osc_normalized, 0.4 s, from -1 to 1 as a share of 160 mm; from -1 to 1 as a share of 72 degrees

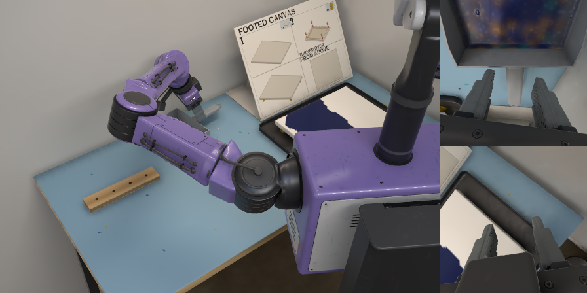R 569 -294 170, 54 0 -84, -17 -98 -10, 48. L 598 344 77, 23 -28 -93, 87 48 7, 50. Base. Camera -577 367 1005, 74 -6 -68, -9 -100 -1

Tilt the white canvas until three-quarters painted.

[0.000, 0.000, 0.000, 0.000, 0.000, 0.000, -0.03, -0.340, -0.418, 0.182, -0.011, -0.220, -0.376, -0.06, 0.000, 0.000, 0.000]
